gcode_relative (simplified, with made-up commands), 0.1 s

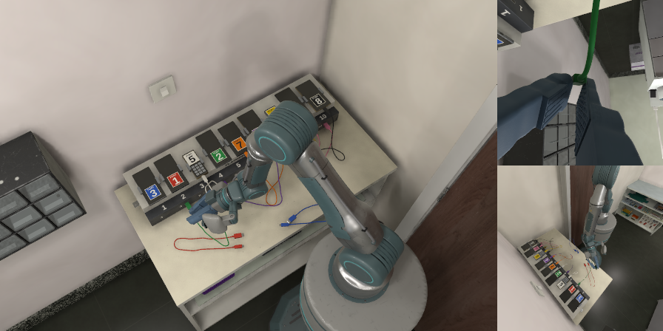R 457 308 1058, 27 75 -61, -82 50 25, 10. Base. Camera -120 429 2403, 42 -24 -88, -55 -84 -3

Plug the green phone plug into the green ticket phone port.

G91 G1 X10.8 Y-19.9 Z-4.5 A-0.1 B1.0 C-4.3 S0.0
